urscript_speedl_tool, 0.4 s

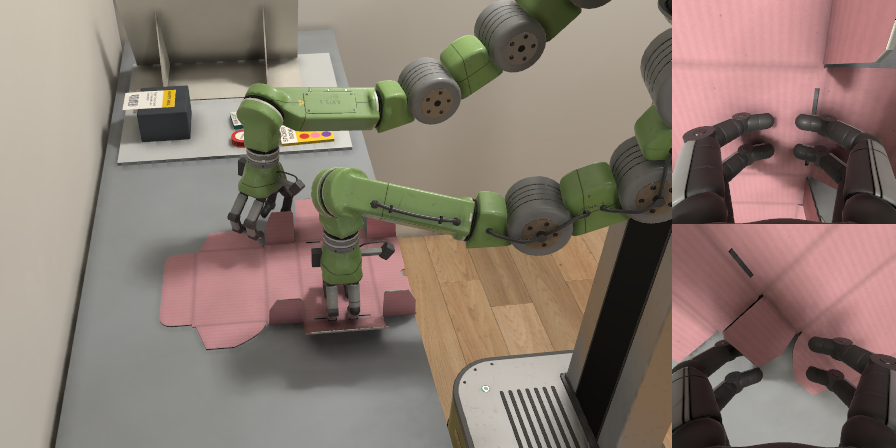R -142 963 1164, -6 99 -9, -53 -11 -84, 48, tips 18 -32 130, 18 32 131, -18 32 131, -18 -32 131. L 8 987 976, -1 100 0, 11 0 -99, 20, tips 18 18 130, 18 -18 130, -18 -18 131, -18 18 130. Base. Camera 987, 0 63 77, 100 0 0

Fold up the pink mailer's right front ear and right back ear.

speedl(in_tool([0.118, 0.114, -0.022, -0.12, 0.08, -0.66]), a=5) # right
rq_move(158) # right
set_thumb([0.000, 0.000, 0.000]) # right
set_index([0.000, 0.000, 0.000]) # right
set_middle([0.000, 0.000, 0.000]) # right
set_ring([0.000, 0.000, 0.000]) # right
speedl(in_tool([0.000, 0.000, 0.000, 0.00, 0.00, 0.00]), a=5) # left
rq_move(192) # left
set_thumb([0.000, -0.003, 0.000]) # left
set_index([0.000, 0.000, 0.000]) # left
set_middle([0.000, 0.000, 0.000]) # left
set_ring([0.000, 0.000, 0.000]) # left
set_base([0.000, 0.000, 0.000])
